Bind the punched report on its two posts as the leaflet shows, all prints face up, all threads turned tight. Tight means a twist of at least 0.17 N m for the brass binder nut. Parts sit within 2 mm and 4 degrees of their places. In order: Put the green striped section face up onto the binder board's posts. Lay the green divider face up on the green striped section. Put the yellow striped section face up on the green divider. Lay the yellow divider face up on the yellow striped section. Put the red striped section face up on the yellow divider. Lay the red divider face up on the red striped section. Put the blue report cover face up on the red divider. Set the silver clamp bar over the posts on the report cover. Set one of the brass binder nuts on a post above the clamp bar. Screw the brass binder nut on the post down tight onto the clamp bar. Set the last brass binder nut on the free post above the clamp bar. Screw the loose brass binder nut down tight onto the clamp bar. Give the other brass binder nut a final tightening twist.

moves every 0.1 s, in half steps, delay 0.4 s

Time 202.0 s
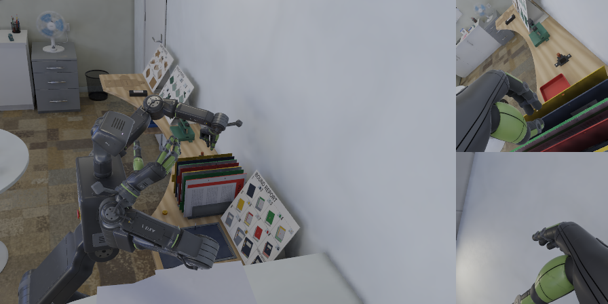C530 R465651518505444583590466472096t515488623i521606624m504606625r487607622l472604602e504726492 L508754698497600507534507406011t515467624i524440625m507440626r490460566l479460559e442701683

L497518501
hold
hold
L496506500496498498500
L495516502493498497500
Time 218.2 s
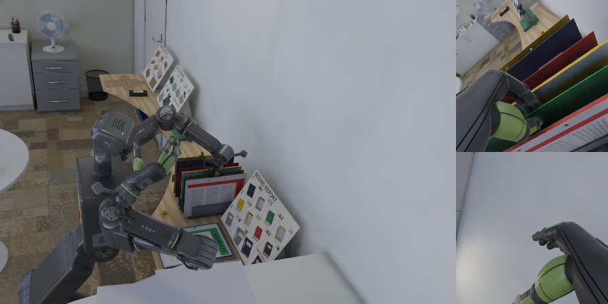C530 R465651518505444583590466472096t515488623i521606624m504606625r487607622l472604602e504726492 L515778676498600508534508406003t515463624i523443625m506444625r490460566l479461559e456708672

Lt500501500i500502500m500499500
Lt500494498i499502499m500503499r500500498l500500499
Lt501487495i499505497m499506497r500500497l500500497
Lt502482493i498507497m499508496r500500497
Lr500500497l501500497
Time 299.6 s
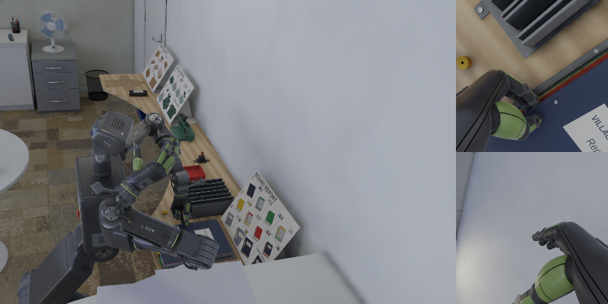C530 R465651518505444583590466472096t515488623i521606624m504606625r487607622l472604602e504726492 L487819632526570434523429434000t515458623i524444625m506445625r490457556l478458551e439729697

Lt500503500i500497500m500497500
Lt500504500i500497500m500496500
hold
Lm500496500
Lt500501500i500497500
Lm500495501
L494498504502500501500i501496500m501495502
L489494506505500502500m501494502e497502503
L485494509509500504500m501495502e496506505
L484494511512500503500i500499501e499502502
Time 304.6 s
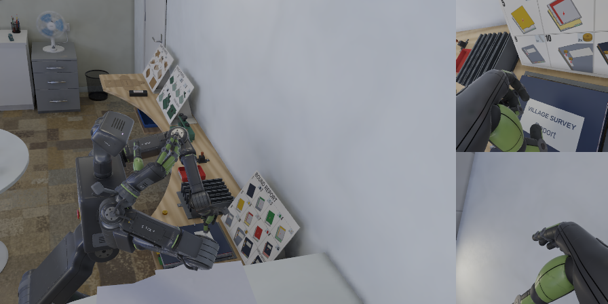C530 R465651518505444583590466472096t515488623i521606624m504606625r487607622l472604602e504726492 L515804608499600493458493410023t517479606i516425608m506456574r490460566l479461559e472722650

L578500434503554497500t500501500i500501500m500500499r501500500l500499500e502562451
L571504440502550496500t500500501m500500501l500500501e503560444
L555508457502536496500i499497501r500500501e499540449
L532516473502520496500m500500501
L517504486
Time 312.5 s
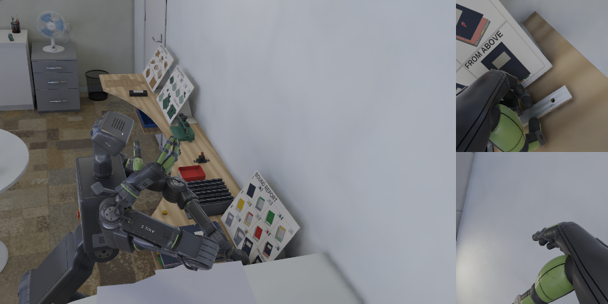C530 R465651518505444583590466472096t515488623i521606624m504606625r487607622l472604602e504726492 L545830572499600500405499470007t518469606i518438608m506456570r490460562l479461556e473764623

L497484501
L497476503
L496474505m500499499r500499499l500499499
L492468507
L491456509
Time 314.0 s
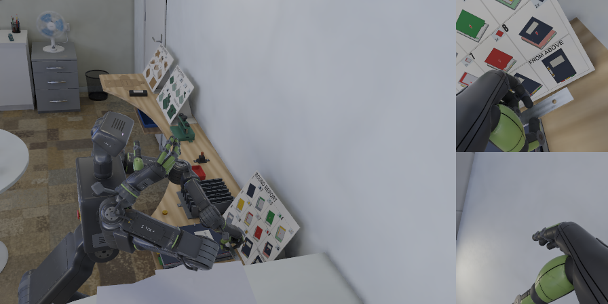C530 R465651518505444583590466472096t515488623i521606624m504606625r487607622l472604602e504726492 L534806584500600500412500452007t518469607i518438608m506455564r490459558l478459552e476753639

L435498567502448501500e496474533
L432498568500448500500e494464539
L432498568500448500500e492456538
L434500569501450503500e491450540
L434498569501452503500e486448542
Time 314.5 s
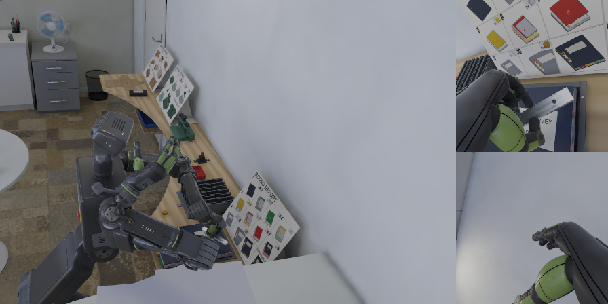C530 R465651518505444583590466472096t515488623i521606624m504606625r487607622l472604602e504726492 L517806601501600500446500416007t518469607i518438608m506455564r490459558l478459552e474752650

L431498570499452502500e481448542
L432496568500452500500e478438539
L432500568500452500500e475440537
L439498563500456500500e474444534
L448498553499462502500e475448526
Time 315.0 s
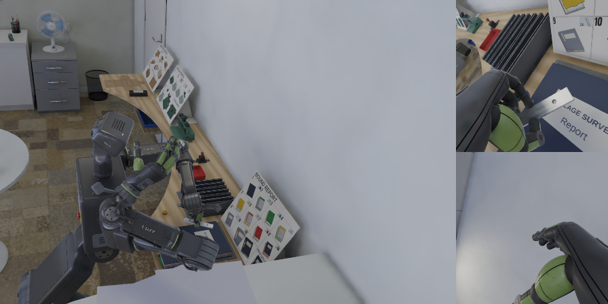C530 R465651518505444583590466472096t515488623i521606624m504606625r487607622l472604602e504726492 L499805620501600500489500401007t518469607i518438608m506455564r490459558l478459552e470741662

L460500539499470502500e480458515
L473498527499480502500e486470507
L484498517500488500500
L492498507
hold
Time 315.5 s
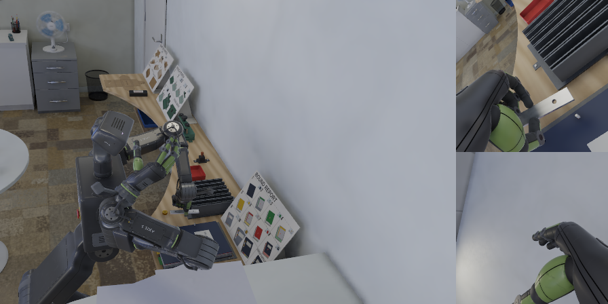C530 R465651518505444583590466472096t515488623i521606624m504606625r487607622l472604602e504726492 L483805636501600500528500404007t518469607i518438608m506455564r490459558l478459552e463725672

hold
L506510492
L514522484497498497500
L518528480495496496500
L519528478496496494500
L518530480496498494500
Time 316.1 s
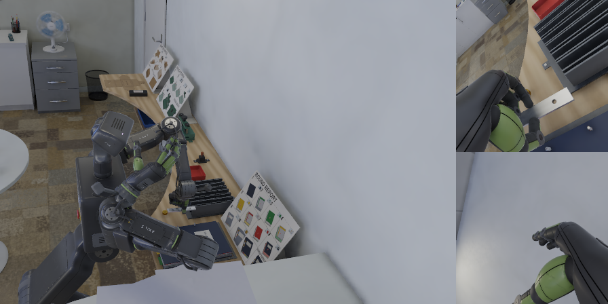C530 R465651518505444583590466472096t515488623i521606624m504606625r487607622l472604602e504726492 L480805639501600500535500406007t518469607i518438608m506455564r490459558l478459552e461721674

L514530482
L509528489497498497500
L502524495
L498514499
hold
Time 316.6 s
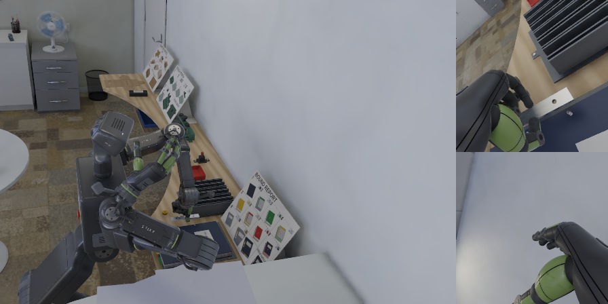C530 R465651518505444583590466472096t515488623i521606624m504606625r487607622l472604602e504726492 L485813633504600497538496408007t518469607i518438608m506455564r490459558l478459552e465727669

hold
hold
L499500502
L499504502
L497508501
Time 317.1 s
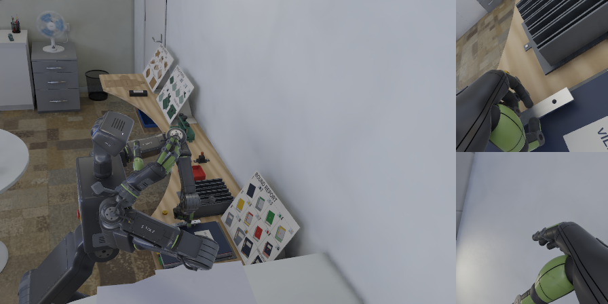C530 R465651518505444583590466472096t515488623i521606624m504606625r487607622l472604602e504726492 L487818631506600496539494408007t518469607i518438608m506455564r490459558l478459552e467731667

L497508501
L497508501
L497506501501502498500
L497506501
L497508501
L499506502e500516504
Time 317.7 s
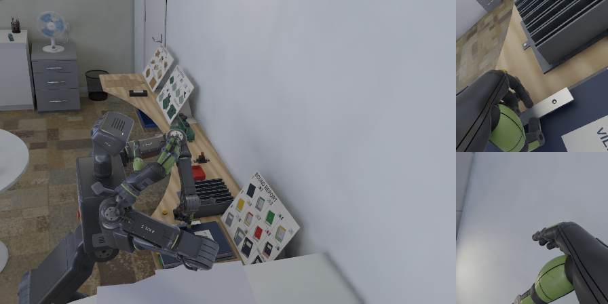C530 R465651518505444583590466472096t515488623i521606624m504606625r487607622l472604602e504726492 L487820631506600496539494408007t518469607i518438608m506455564r490459558l478459552e467732667

hold
hold
hold
hold
L497500497
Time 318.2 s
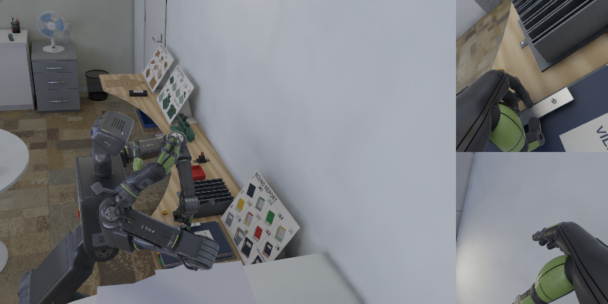C530 R465651518505444583590466472096t515488623i521606624m504606625r487607622l472604602e504726492 L487822631506600496538494408007t518469607i518438608m506455564r490459558l478459552e468734667

L497502497498498499500
hold
L499500502
L498500504
L498500505
L494500504
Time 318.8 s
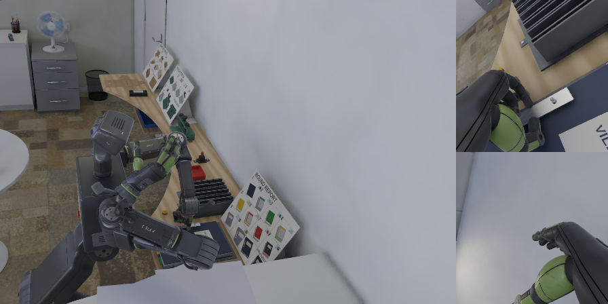C530 R465651518505444583590466472096t515488623i521606624m504606625r487607622l472604602e504726492 L487823631506600496538494408007t518469607i518438608m506455564r490459558l478459552e468735667

L493500501
L495500498
hold
L497500497
L499500497
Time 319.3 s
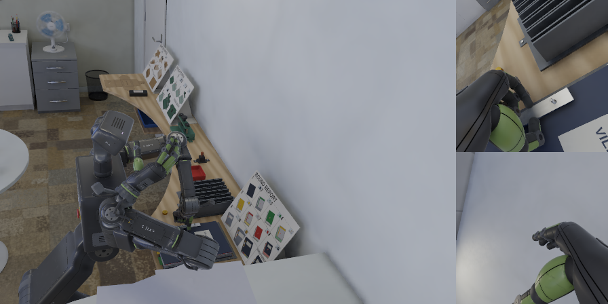C530 R465651518505444583590466472096t515488623i521606624m504606625r487607622l472604602e504726492 L487823631507600495538493408007t518469607i518438608m506455564r490459558l478459552e467735668

L500500500
L499500502
hold
hold
Lt500499500i500503499
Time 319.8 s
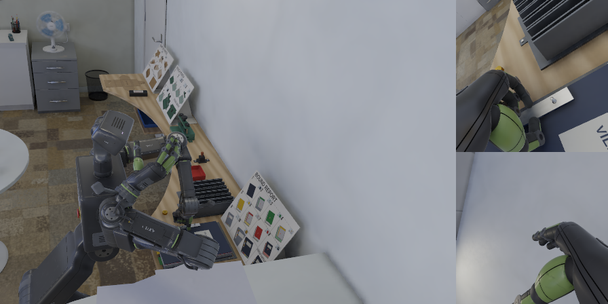C530 R465651518505444583590466472096t515488623i521606624m504606625r487607622l472604602e504726492 L487824631506600496539493408007t518469606i518438608m506455564r490459558l478459552e468735667

Lt501500500i500501500
Lt500502500i500498500
Lt500505501i500495500
Lt499506500i499493499m500501502r500500502l500500502
Lt499504500i499494500m500501505l500500503
Lt499501500i499498500m500500506r500501506l500501503
L497498501m500500506l500500503
L497486503t500503500i500497500m500500505r500501505l500500502
L496466505i500497500l500500502
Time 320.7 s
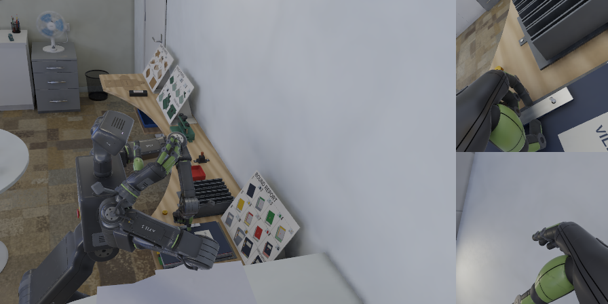C530 R465651518505444583590466472096t515488623i521606624m504606625r487607622l472604602e504726492 L487824631506600495538493408013t518473607i518434608m506456565r490459558l478459553e468736667

L494454508t499506500i499494500
L494454513l501501502
L494468513l501501502
L497484507
hold
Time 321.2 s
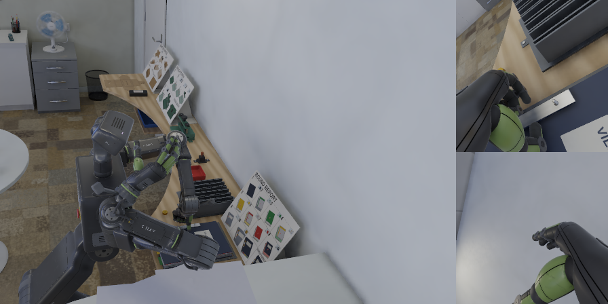C530 R465651518505444583590466472096t515488623i521606624m504606625r487607622l472604602e504726492 L486821631507600496538493408019t517477607i517429608m506456573r490460565l478460557e467733668

hold
hold
Lt501501501i500499502m500500501
Lt501505508i500492510m499499512
Lt502515515i501481516m499490532
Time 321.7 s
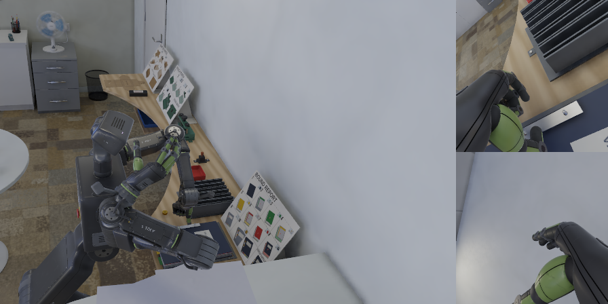C530 R465651518505444583590466472096t515488623i521606624m504606625r487607622l472604602e504726492 L486814634507600496538493408025t516481607i516425608m506456574r490460566l479461559e465729671

Lt500524515i505475513m499461546
Lt498523508i507481505m501441536
Lt500515501m501449517
Lt499507499i503497499m501476502
Lt499503499m500491500
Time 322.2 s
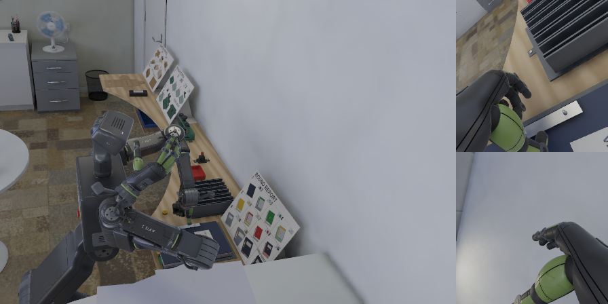C530 R465651518505444583590466472096t515488623i521606624m504606625r487607622l472604602e504726492 L486814633507600496538493408046t518492619i516409623m505452598r490460566l479461560e465729671

Li501496499m500497500
hold
L490496507t500489501i500512500m500511499
L481490518t500484501i500512501m500512500
L473488525502500501500t500485501i500512500m500512500
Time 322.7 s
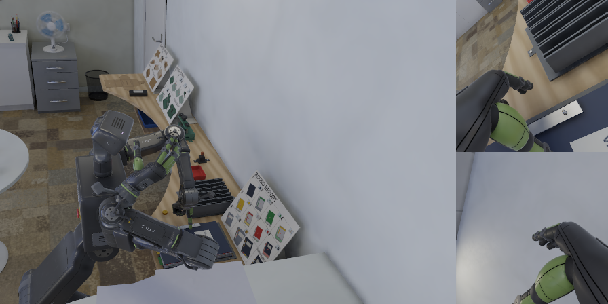C530 R465651518505444583590466472096t515488623i521606624m504606625r487607622l472604602e504726492 L486814633507600496538493408096t516512623i523396625m506395626r490460566l479461560e465729671

L470490528501502503500t500488500i500511500m500512500
L470492528501502503500t500486500i500512500m500512500
L472494529t500487500i500512500m500512500
L472498529501502503500t500489500i500512500m500512500
L470498528503502503500t500499500i500501500m500502500
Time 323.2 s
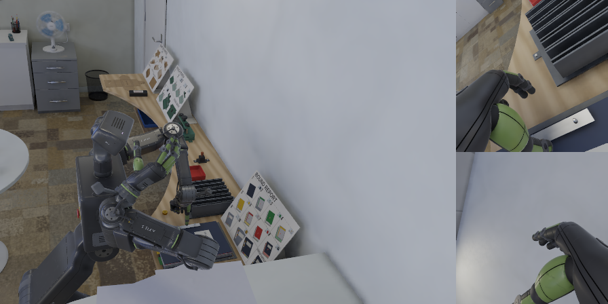C530 R465651518505444583590466472096t515488623i521606624m504606625r487607622l472604602e504726492 L482812637506600496538494408073t515496624i523409625m506407625r490460566l479461560e463728674

L469498530t501488498i500506499m500506499r500499498l500500498
L469498530501502503500t500498500i500503500m500505500r499500500l500501500
L470500528501502503500t499498500m500505500l500500501
L470500528503502503500t500494499i500504499m500504499l500500501e481492518
L469498530t500501500i501500500m501500500r500500501e477490516
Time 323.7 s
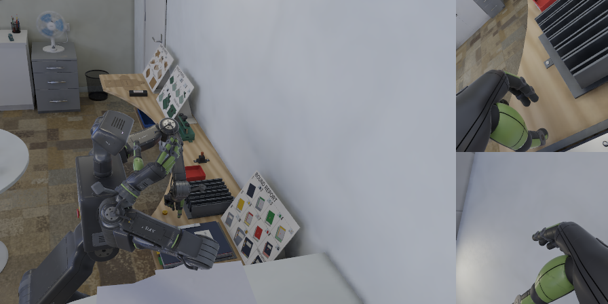C530 R465651518505444583590466472096t515488623i521606624m504606625r487607622l472604602e504726492 L474811645504600498537496407044t515482624i523424625m506422625r490460566l479461559e457726681

L470498528502502501500i500499500
L470500528502502501500m500499501
L469502530503500503500
L473508527
L477514522
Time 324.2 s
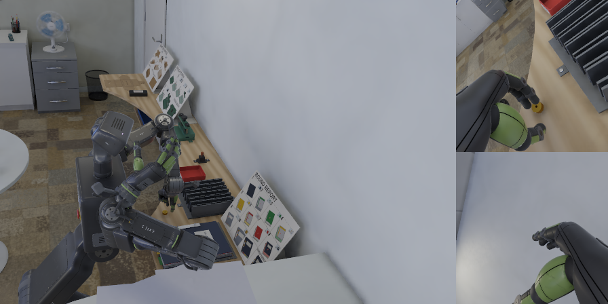C530 R465651518505444583590466472096t515488623i521606624m504606625r487607622l472604602e504726492 L466812653501600499535498406032t515475624i524429625m506428625r490460566l479461560e451724687

L483514514
L490506507500502500500
hold
hold
L503514499
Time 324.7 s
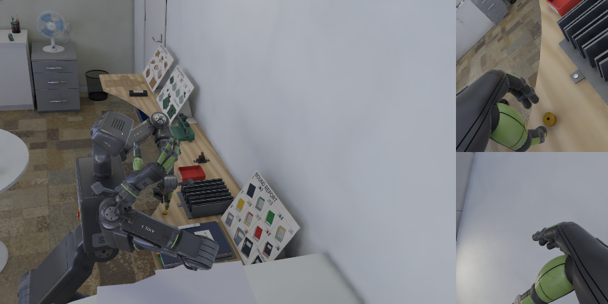C530 R465651518505444583590466472096t515488623i521606624m504606625r487607622l472604602e504726492 L459814660500600500535500406036t515478624i523427625m506428626r490460566l479461560e445725693

L505530498500498500500
L503534497
L503530499
L500524500
L497520501501500498500
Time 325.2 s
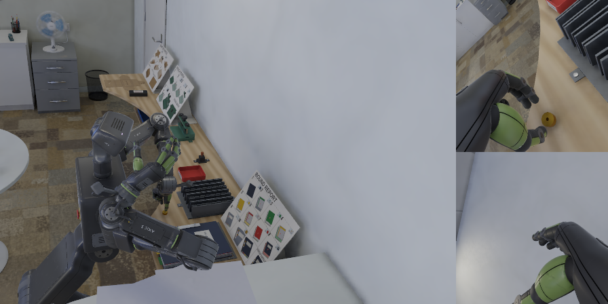C530 R465651518505444583590466472096t515488623i521606624m504606625r487607622l472604602e504726492 L459817660500600500534500406036t515478624i523427625m506428626r490460566l479461560e445727693

L497512501
hold
hold
hold
L497500501
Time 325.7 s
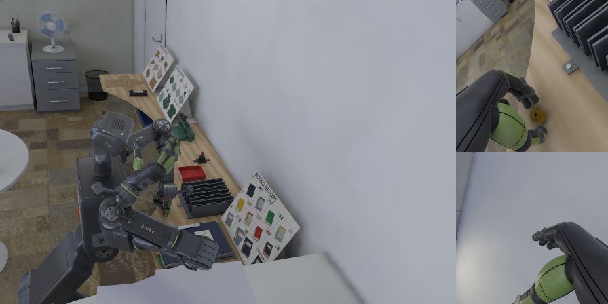C530 R465651518505444583590466472096t515488623i521606624m504606625r487607622l472604602e504726492 L460824660500600500535500406036t515478624i523427625m506428626r490460566l479461560e448733692

L497502501
L497504501
L497506501
L497506501
L497506501
L497498501
hold
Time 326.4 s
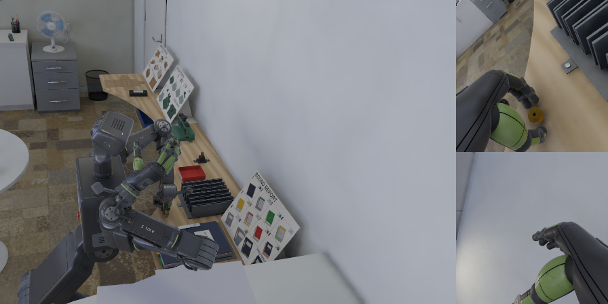C530 R465651518505444583590466472096t515488623i521606624m504606625r487607622l472604602e504726492 L460825660500600500535500406036t515478624i523427625m506428626r490460566l479461560e448733691

hold
hold
hold
hold
L498496499500502500500
L498494499t500497500i500503500m500503500
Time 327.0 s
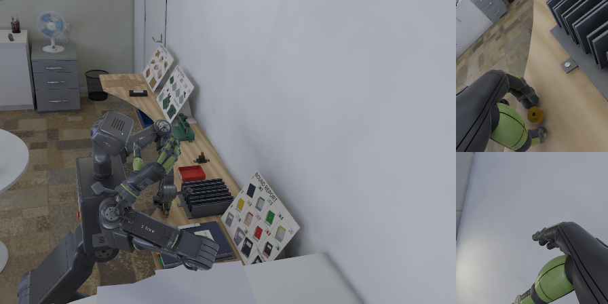C530 R465651518505444583590466472096t515488623i521606624m504606625r487607622l472604602e504726492 L460826660500600500535500406036t515479624i523427625m506428625r490460566l479461560e448734691

Lt500496500i500501500m500503499r500500499
Lt500498500i500503500m500502500r500499500
Lt500496500m500502500r500500499
Li500504500m500504500r500500501
Lt499497500i500504500m500505500
Lt499497500i500504500m500505500
Lt500497500i500504500m500505500
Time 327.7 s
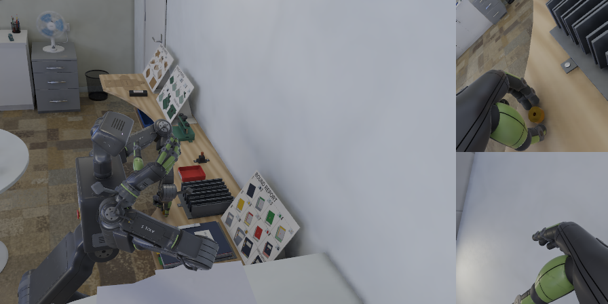C530 R465651518505444583590466472096t515488623i521606624m504606625r487607622l472604602e504726492 L460825660500600500534500406030t516476624i523430625m506430625r490460566l479461560e448733691

Lt500497500i500504500m500505500
Lt500501500i500504500m500500499r500500499
Li500505500m500499500
Lt500496499i500501500m500503499
Lt501490498i500502499m500506499r500500498l500500498
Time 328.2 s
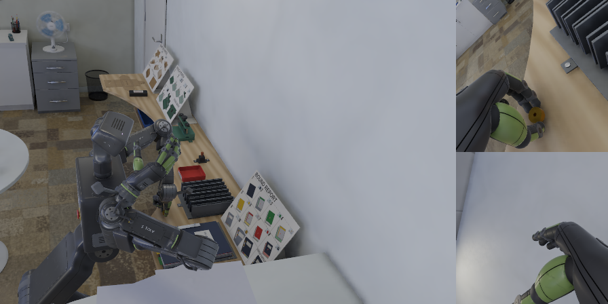C530 R465651518505444583590466472096t515488623i521606624m504606625r487607622l472604602e504726492 L460825660500600500534500406020t515471624i523436625m506437626r490460567l479461560e448733691

Lt501489498r500500497l501500497
Lt501492498m500504499r500500497
Lt501491498i499503499m500505498r500500497l501499497
Lt501490498r500500497
Li499504499m500506498r500500497l500500498
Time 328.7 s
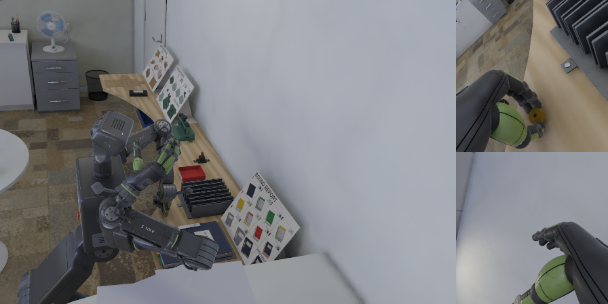C530 R465651518505444583590466472096t515488623i521606624m504606625r487607622l472604602e504726492 L460825660500600500534500406018t515471624i524438625m506438626r490460565l478461558e448733691

Lr500500497l500500498
Lt500489497l500500498
Lr500499497l500499498
Lm499506497l500499498
Lt500490497
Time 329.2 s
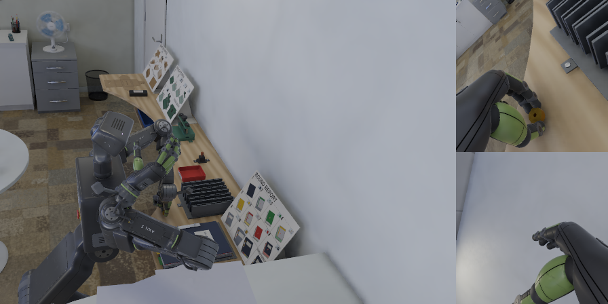C530 R465651518505444583590466472096t515488623i521606624m504606625r487607622l472604602e504726492 L460825660500600500534500406017t516470624i523438625m507438626r490460560l479460554e448733691

hold
Lr500498499l500499499
hold
L497496501t500489497
L500482500t500488497m500507498
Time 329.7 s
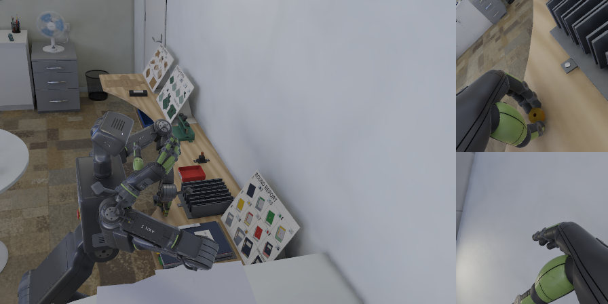C530 R465651518505444583590466472096t515488623i521606624m504606625r487607622l472604602e504726492 L460825660500600500534500406017t515470624i523438625m506438625r490459557l478459552e448733691

L501466498i499505499
L507454494i499505498m500507497
L514446489
L528438477t501487496
L541438468499500502500t501486496m500507497
L559458456
L570480446m500508497
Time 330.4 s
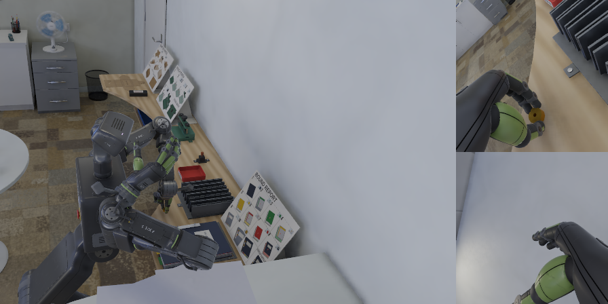C530 R465651518505444583590466472096t515488623i521606624m504606625r487607622l472604602e504726492 L461819659500600500534500406017t515470624i523438625m506438626r490458556l478458551e447730692

L574492443498500499500
L573496445e549504439
L566496451e542500440
L556496457e534506449
L540496470
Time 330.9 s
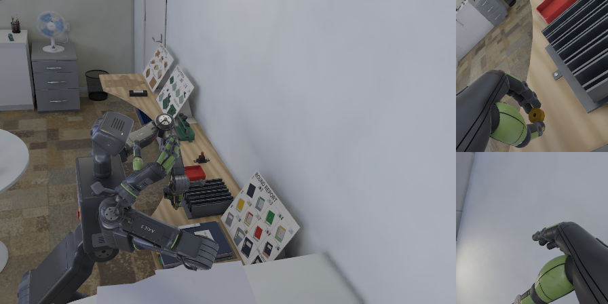C530 R465651518505444583590466472096t515488623i521606624m504606625r487607622l472604602e504726492 L474807649499600500534501406017t515470624i523438625m506438625r490458556l478458551e454723683

L526496481
L512498492
hold
hold
hold
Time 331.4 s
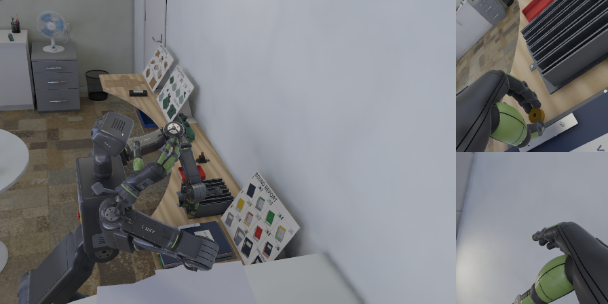C530 R465651518505444583590466472096t515488623i521606624m504606625r487607622l472604602e504726492 L492806636499600500534500406017t515470624i523438625m507438625r490458556l478458551e465725669

L502506501
L508516501499500502500
L511520500501500503500
L509520500
L504518500
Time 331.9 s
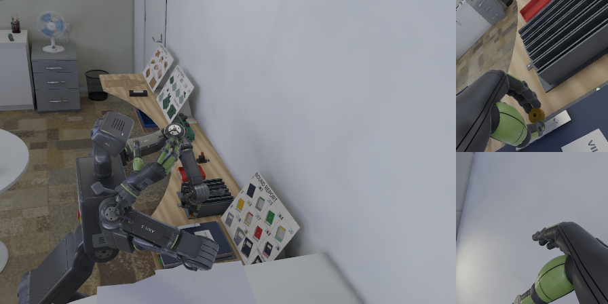C530 R465651518505444583590466472096t515488623i521606624m504606625r487607622l472604602e504726492 L494806635500600500534500406017t515470624i523438625m507438625r490458556l478458551e466725667

L502516501
L499508502500500500500
hold
L497498501
hold
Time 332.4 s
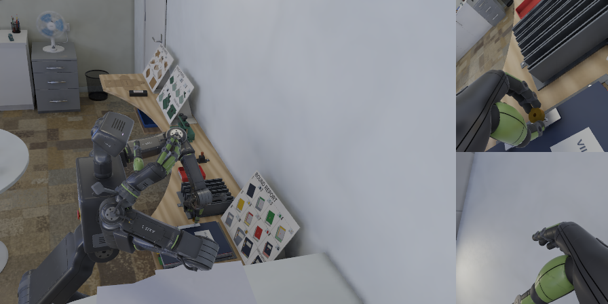C530 R465651518505444583590466472096t515488623i521606624m504606625r487607622l472604602e504726492 L496812635498600500534501406017t515470624i523438625m507438625r490458556l478458551e468729665

hold
L498502499
L498504499
L497506501
L499506502
L497506501499500502500
L497506501
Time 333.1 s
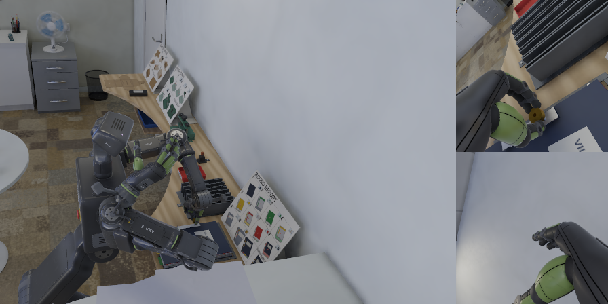C530 R465651518505444583590466472096t515488623i521606624m504606625r487607622l472604602e504726492 L496813635498600500534501406017t515470624i523438625m507438625r490458556l478458551e468730665

L497506501
L500506500
L500506500
L498504499498500499500
L498502499t500487496i500505499m499509496
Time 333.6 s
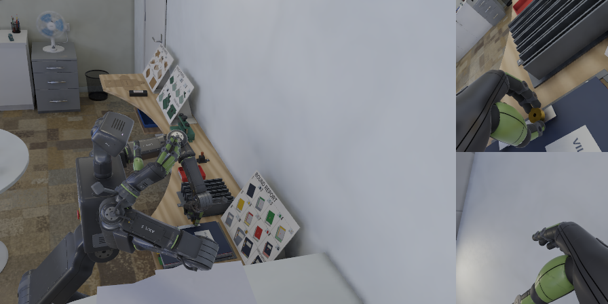C530 R465651518505444583590466472096t515488623i521606624m504606625r487607622l472604602e504726492 L496816635497600500534501406017t515470624i523438625m507438625r490458556l478458551e469732664

L497498501500500500500
hold
hold
hold
hold
